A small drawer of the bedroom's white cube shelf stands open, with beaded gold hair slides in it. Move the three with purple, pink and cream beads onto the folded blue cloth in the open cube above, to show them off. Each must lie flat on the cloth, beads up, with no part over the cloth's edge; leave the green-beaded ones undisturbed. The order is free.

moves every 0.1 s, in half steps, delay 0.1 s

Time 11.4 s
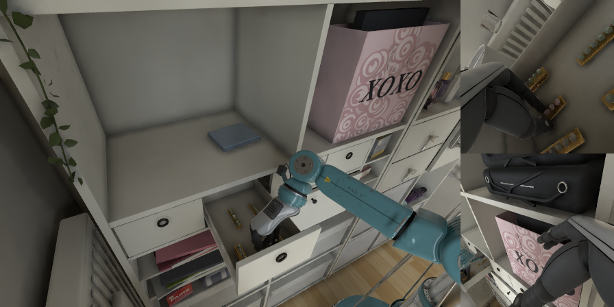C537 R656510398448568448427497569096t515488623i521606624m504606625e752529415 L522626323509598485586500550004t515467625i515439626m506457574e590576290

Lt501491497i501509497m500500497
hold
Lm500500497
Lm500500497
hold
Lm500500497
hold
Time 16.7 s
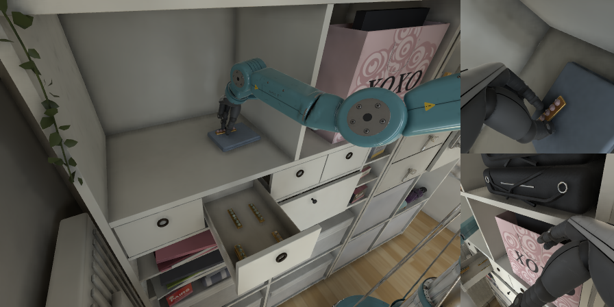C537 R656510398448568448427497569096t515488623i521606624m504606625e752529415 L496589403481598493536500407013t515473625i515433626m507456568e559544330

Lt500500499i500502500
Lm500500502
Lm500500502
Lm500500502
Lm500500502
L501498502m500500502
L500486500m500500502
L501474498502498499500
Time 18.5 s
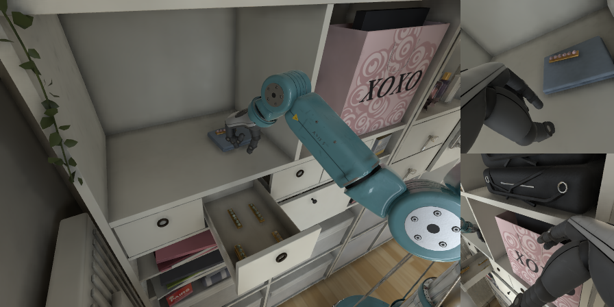C537 R656510398448568448427497569096t515488623i521606624m504606625e752529415 L509584366507599514586501449013t515473624i515433625m506456574e569565298

L548536402489440482500
L549548408484440486500
L552562415477440492500
L547570423474440495500
L544578432472444497500
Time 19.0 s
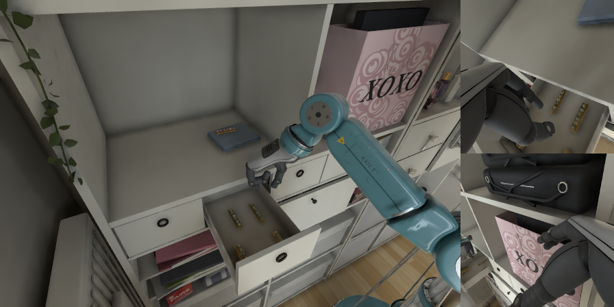C537 R656510398448568448427497569096t515488623i521606624m504606625e752529415 L522595341512599507599487501013t515473624i515433625m506456574e583573288

L538580442472448497500
L529576455476456496500
L521566469482462497500
L514552482489470497500
L508538492495478497500
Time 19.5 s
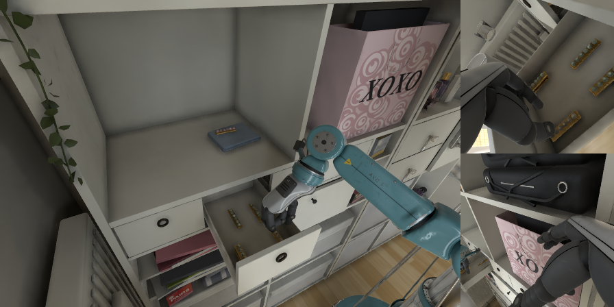C537 R656510398448568448427497569096t515488623i521606624m504606625e752529415 L530614328515599494590489543013t515473624i515433625m506456574e594577290

L503520497
hold
L500500500500500500500
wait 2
L502514499
L504528499
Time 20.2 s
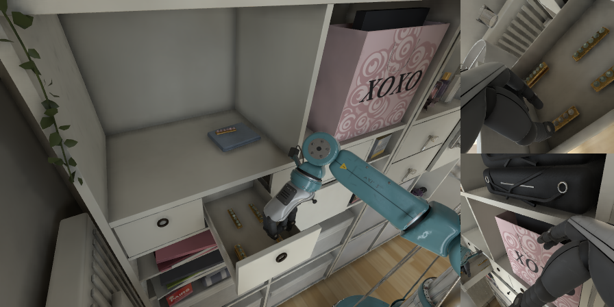C537 R656510398448568448427497569096t515488623i521606624m504606625e752529415 L530617328517598494586489550013t515473624i515433625m506456574e596578292

L506538498
L506536498
L504528499
L502518499499500502500e500500494
L498510501493500512500
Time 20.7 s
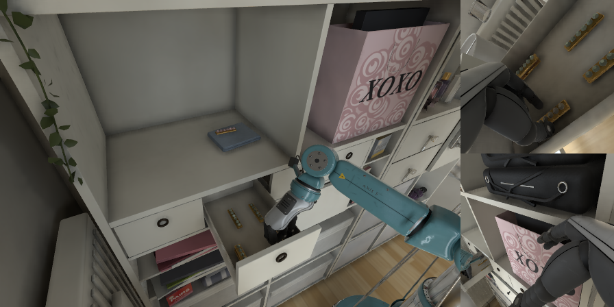C537 R656510398448568448427497569096t515488623i521606624m504606625e752529415 L532625327517598494586489549013t515473624i515433625m506456574e598578292

L496506499489500520500
L498504501492500515500
L500502500
hold
Lt500499500i500502500
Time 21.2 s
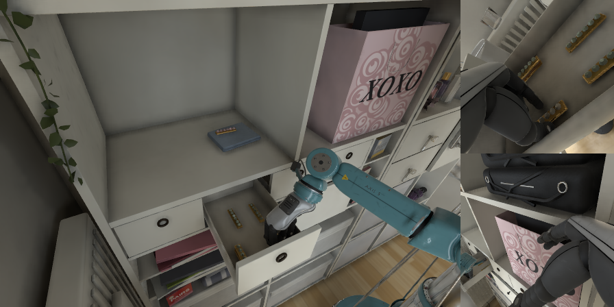C537 R656510398448568448427497569096t515488623i521606624m504606625e752529415 L531627327507599488587500550013t515473624i515433625m506456574e599579291

Lt500497500i500504500
hold
Lt500497500i500504500
Lt500497500i500504500
Li500505500
Lt500497501i501505500
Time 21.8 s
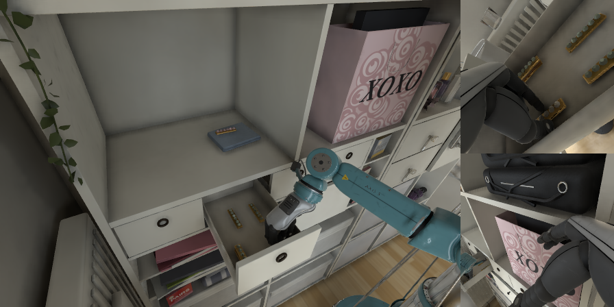C537 R656510398448568448427497569096t515488623i521606624m504606625e752529415 L531627327507599488587500550007t515469624i515437626m506456574e599579291

Li501506500
Lt500499500i501503499
Lt500496498i501507498m500500499
Lt501493497i501508497m500500497
hold
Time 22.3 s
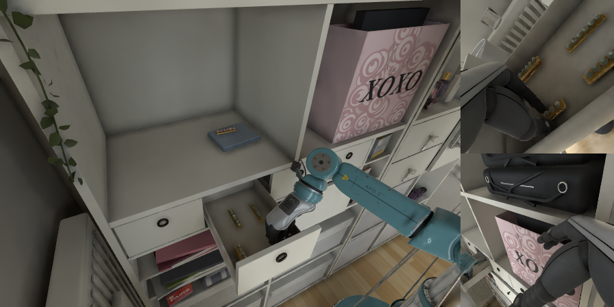C537 R656510398448568448427497569096t515488623i521606624m504606625e752529415 L531627327507599488587500550005t515468625i516441626m506456574e599579291

Lt500492498i501509498m500500497
Li501508498m500500497
Lm500500497
Lt501492498m500500497
L500498500
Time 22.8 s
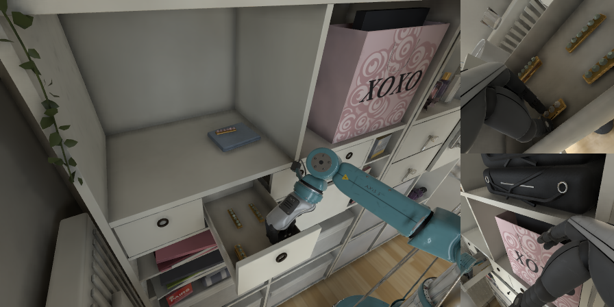C537 R656510398448568448427497569096t515488623i521606624m504606625e752529415 L531627327507599488587500550004t515468624i516441626m507456568e599579291

L499490502m500500497
L497476505500502500500
L494460510501504502500m500500497
L492444515504514499500
L489432522509530495500
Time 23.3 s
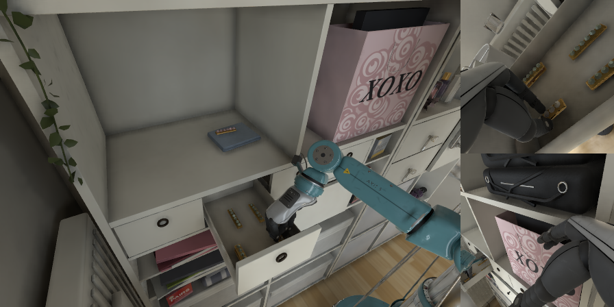C537 R656510398448568448427497569096t515488623i521606624m504606625e752529415 L530621329506599488588500548004t515468624i516441626m507456565e598578291

L485422529516542491500m500499498
L482414540521546486500e455486485
L477414552522548482500
L473418559521550478500
L470426566521552480500
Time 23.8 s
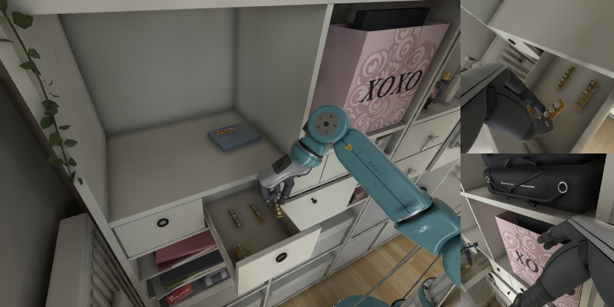C537 R656510398448568448427497569096t515488623i521606624m504606625e752529415 L526600339515599500598485510005t515468624i516441626m507455562e589575289

L470436572522552482500
L470446581521554486500
L469456585519554493500
L469468591518554499500
L471476597519554503500
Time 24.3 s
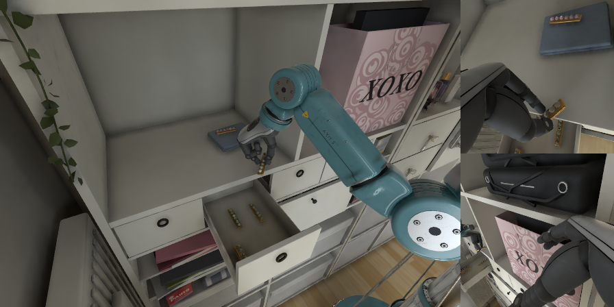C537 R656510398448568448427497569096t515488623i521606624m504606625e752529415 L519585360529596505588475460005t515468624i516441626m507455562e572567300

L472482601519554507500
L474488602516554512500
L478492601513552517500
L481496596512548520500
L483500583509542518500
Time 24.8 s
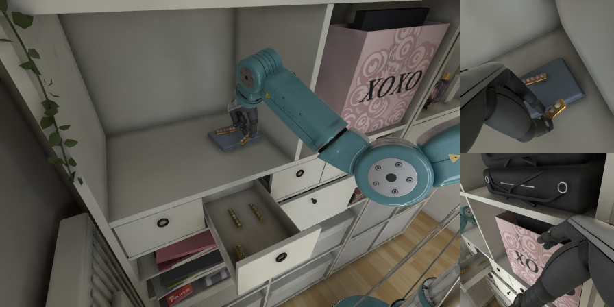C537 R656510398448568448427497569096t515488623i521606624m504606625e752529415 L512581385523597505561490421005t515468624i516441626m507455562e562557314

L490504569507536517500
L493506552504526515500
L497510534503518512500
L499510521502510506500
hold
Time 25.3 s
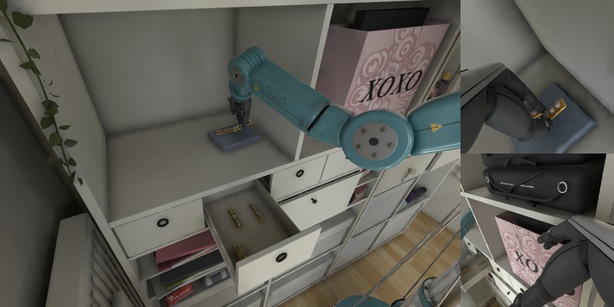C537 R656510398448568448427497569096t515488623i521606624m504606625e752529415 L509582399512599505539499408005t515468624i516441626m507455562e560549324

hold
hold
L499512498
L498522499
L500528500
L502526501
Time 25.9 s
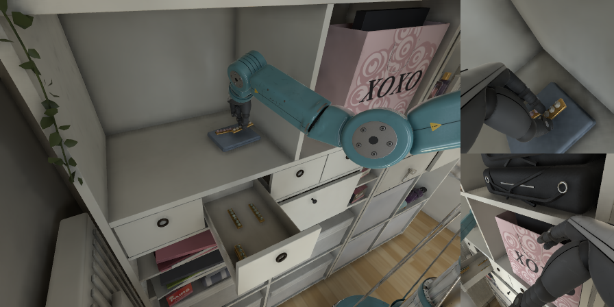C537 R656510398448568448427497569096t515488623i521606624m504606625e752529415 L509585400512599505539500408005t515468624i516441626m507455562e560549325

L504520501
L502514501t501494498i501506498
L502508501500502500500t500498499i500502499
Lt500501500i500499500
Lt500501500i500499500
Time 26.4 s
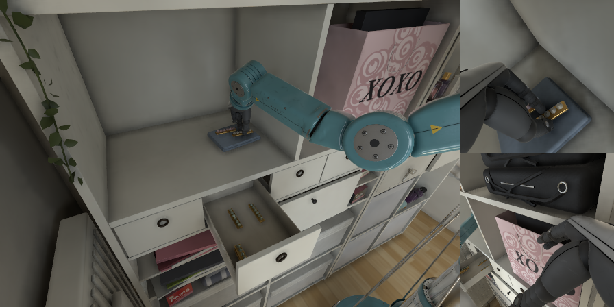C537 R656510398448568448427497569096t515488623i521606624m504606625e752529415 L509589400512599505538500408005t515468624i516441626m507455562e561550325

Lt500502500i500498500
Lt500502500i500498500
Lt500505500i499494500m500500502
Lt500503500i499494500
Lt500501500m500501507
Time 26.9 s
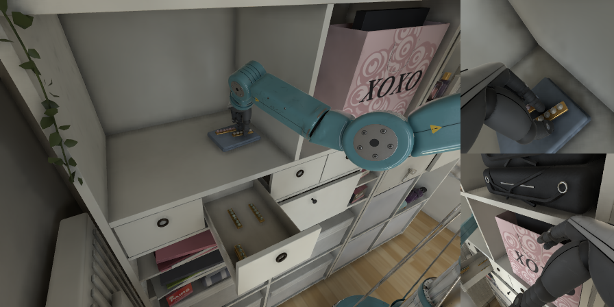C537 R656510398448568448427497569096t515488623i521606624m504606625e752529415 L509589400512599505538500407011t515472624i515437626m507455563e561550325

Lm500503506
Lm500501507
Li500501499m499500505
hold
Li500501500m500500502
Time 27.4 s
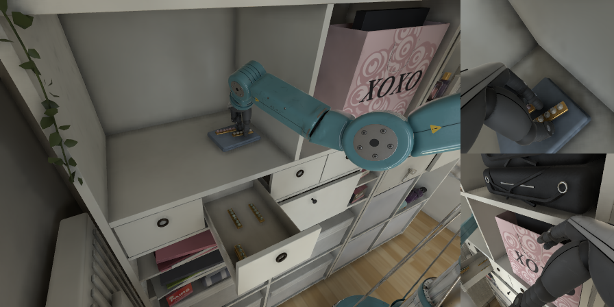C537 R656510398448568448427497569096t515488623i521606624m504606625e752529415 L509589400512599505538500407013t515473624i515433626m507457572e561550325

hold
hold
L500486500m500499501
L499474496502498499500
L499468480506490498500
L501474458512480497500i500499500
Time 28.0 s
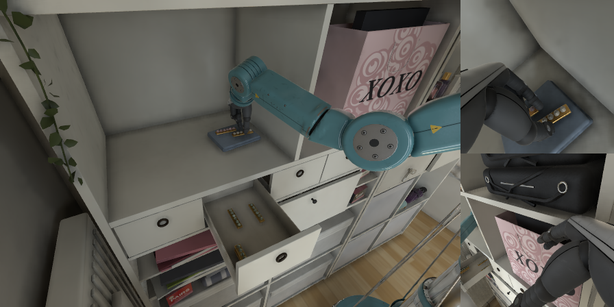C537 R656510398448568448427497569096t515488623i521606624m504606625e752529415 L509586400512599506539501408013t515473624i515434626m507456574e561550325

L503486429519468493500
L503498404525460491500
L503506389526452491500e560572403
L506510384525448491500e576568415
L506514384519444493500
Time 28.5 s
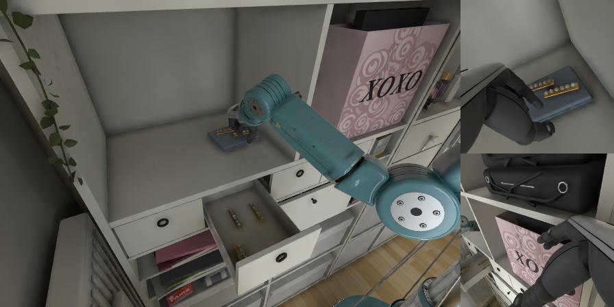C537 R656510398448568448427497569096t515488623i521606624m504606625e752529415 L510584379512595529568513427013t515473624i515433626m507456574e569564305

L506518386514442492500
L504524387509440494500
L503532389503440495500
L504538393496440495500e576524473
L503544398490440494500e555512460
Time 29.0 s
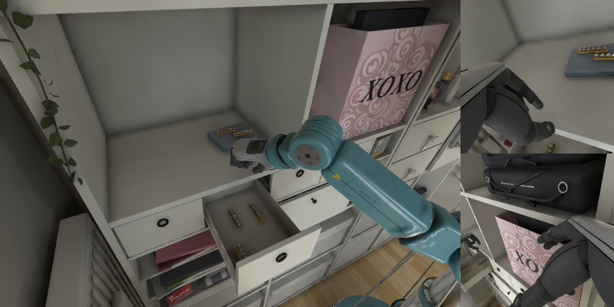C537 R656510398448568448427497569096t515488623i521606624m504606625e752529415 L511589350498591541595515472013t515473624i515433626m507456574e591576291

L498552403484442494500e536504459
L496560410481444493500e522498467
L494564417478448489500e508496477
L492564425476452490500e497496488
L492558442479458491500e496500509
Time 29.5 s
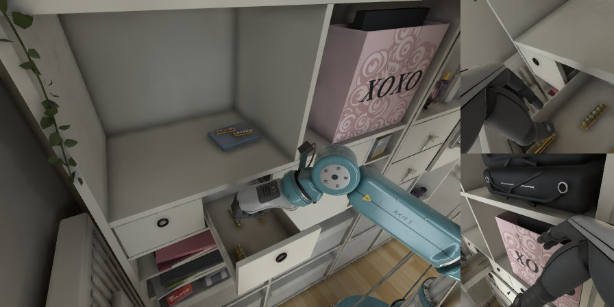C537 R656510398448568448427497569096t515488623i521606624m504606625e752529415 L510603326488597523598508520013t515473624i515433626m507456574e600577282

L495552458485464492500e498504523
L497544474490472492500e497504526
L496534486495480495500e493502512
L498520494498490499500e492500502
hold
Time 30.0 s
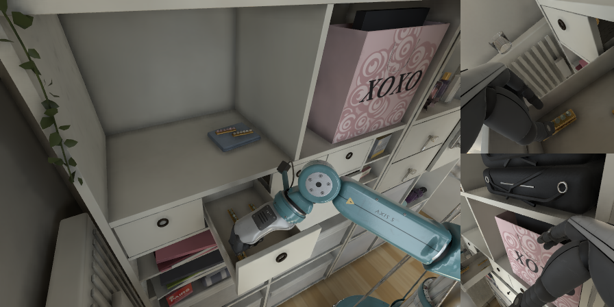C537 R656510398448568448427497569096t515488623i521606624m504606625e752529415 L508615317489599510590505544013t515473624i515433626m507456574e599578285

hold
hold
L498514501494502502500
L497528503488506503500
L497536503490506503500
L499534502
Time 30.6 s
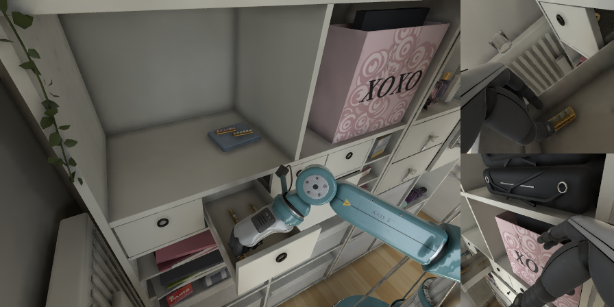C537 R656510398448568448427497569096t515488623i521606624m504606625e752529415 L508618316489599506590508542013t515473624i515433626m507456574e598578285

L498528501
L498518501
hold
L500504500
hold
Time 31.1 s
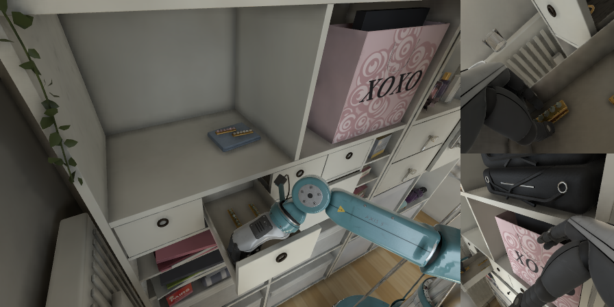C537 R656510398448568448427497569096t515488623i521606624m504606625e752529415 L507624317488599504591509541013t515473624i515433626m507456574e599578286

L502500499498500501500t500496500i500506500
hold
L500500500i501506500
Lt500497500i501507499
Lt500497501i501506500
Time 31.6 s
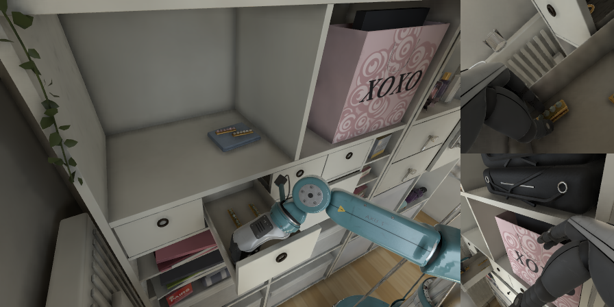C537 R656510398448568448427497569096t515488623i521606624m504606625e752529415 L508624317488599504591510541007t515469624i515438626m507456574e599578286

Lt500501500i500501500
Lt500496498i500504498m500500499
Lt501492497i501508497m500500497
hold
Lm500500497
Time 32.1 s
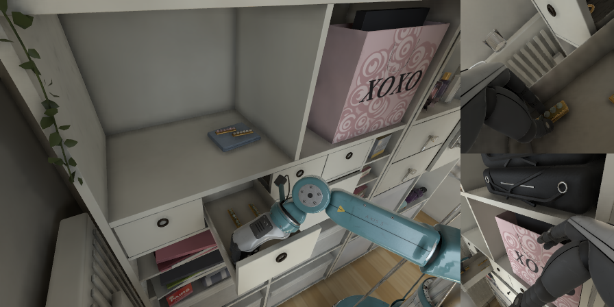C537 R656510398448568448427497569096t515488623i521606624m504606625e752529415 L507624317488599504591510541005t515469624i516442625m507456573e599578286

Lm500500497
Lm500500497
Lm500500497
L500498500
L500492500m500500497
L502486499
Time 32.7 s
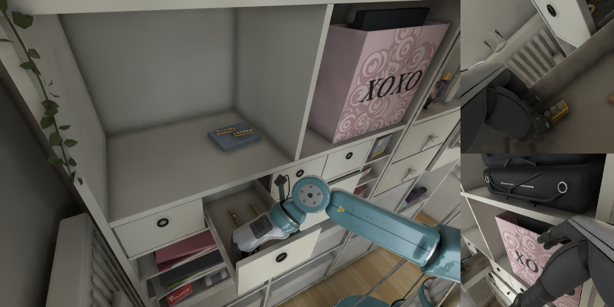C537 R656510398448568448427497569096t515488623i521606624m504606625e752529415 L508624317488599504591510541005t515469624i516442625m507456568e599578286

L507480502501498498500m500500497
L515476508502498493500
L529482517503496489500m500500497e498498494
L541494520503496489500e498496486
L540510518503496489500e504500493
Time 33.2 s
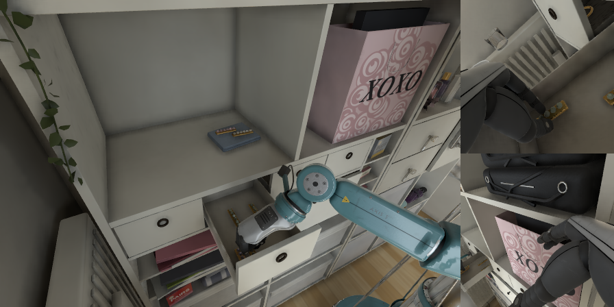C537 R656510398448568448427497569096t515488623i521606624m504606625e752529415 L512619319493600505590504543005t515469624i516442625m507456563e599578286

L531524514504496491500e509502502
L517530510e501500498
L507530504501500498500e496498495
L502524499499500498500
L500516500t501494499i501505499m500499500
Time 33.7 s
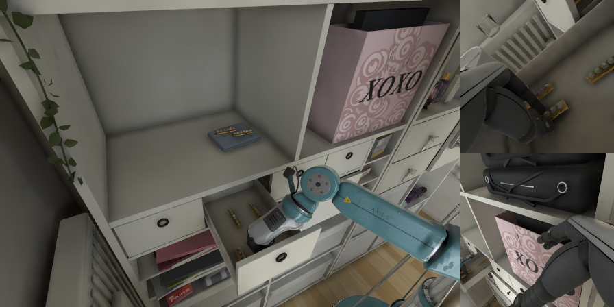C537 R656510398448568448427497569096t515488623i521606624m504606625e752529415 L518625322498600507589499545005t515469624i516442625m507456563e600578284

Lt500498500i500502500m500499500
Lt500501500i500499500m500501500
Lt500502500m500501500
Li500498499
Lt500502500i500498500
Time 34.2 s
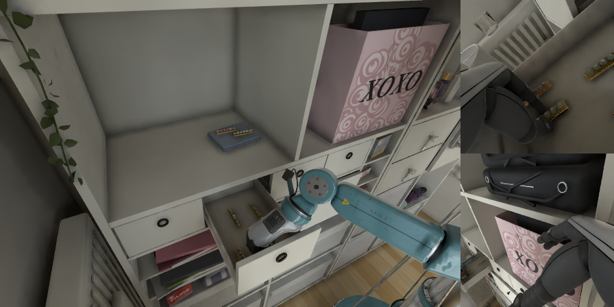C537 R656510398448568448427497569096t515488623i521606624m504606625e752529415 L518627322498600507589498545007t515470624i516440626m507456563e599578284

Lt500503500i499496500
Li499495500m500500502
Lt500501500m500501506
Li500497500
hold
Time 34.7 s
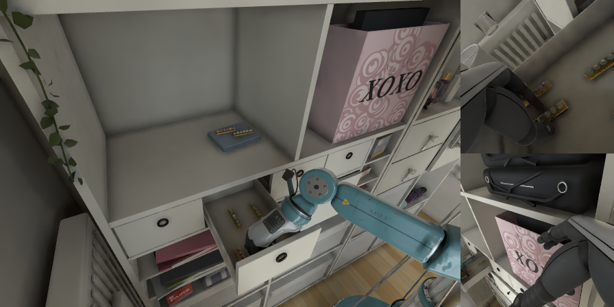C537 R656510398448568448427497569096t515488623i521606624m504606625e752529415 L518627322498600507589498545012t515473624i515435625m507457566e599578284

Lm499498504
Lm499499504
hold
Lm500500502
Lm500500502
L500494500m500500502
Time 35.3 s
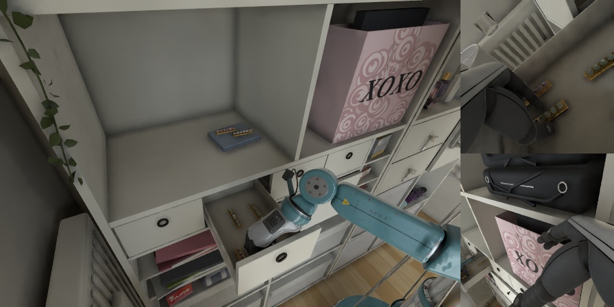C537 R656510398448568448427497569096t515488623i521606624m504606625e752529415 L518627322498600507589498545013t515473624i515433625m506456572e599578284

L500484500
L498474499498502501500m500500501
L493466498490504501500
L484470496479508499500t500502500i500498500
L474482495468514498500
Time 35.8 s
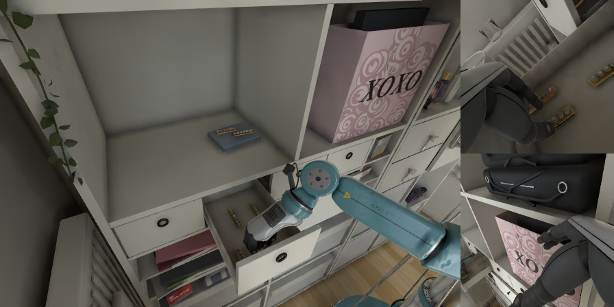C537 R656510398448568448427497569096t515488623i521606624m504606625e752529415 L517621321498600502590501543013t515473624i515433625m506456574e598578284

L467492492464518497500
L465490493468516498500
L471492493475512499500
L479498493481510499500
L488504495490508501500
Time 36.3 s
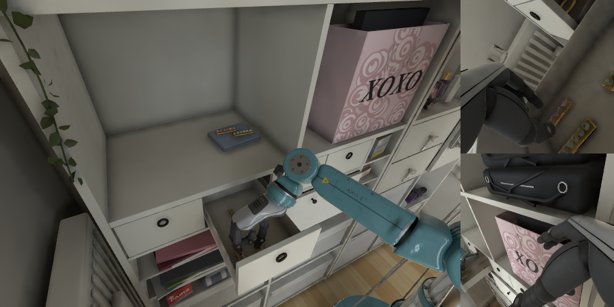C537 R656510398448568448427497569096t515488623i521606624m504606625e752529415 L509618318498597476595509530016t515475624i515432625m506456574e588575286

hold
L500502500500500500500
hold
hold
hold
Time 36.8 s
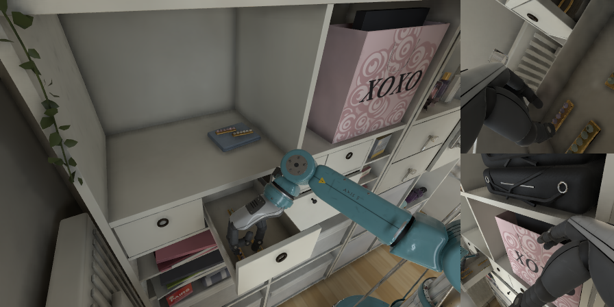C537 R656510398448568448427497569096t515488623i521606624m504606625e752529415 L508619318498596473596510528016t515475624i515432625m506456574e586574287

L501512496498502501500
L500524492498504499500
L502532491
L500530494500502500500
L501526496
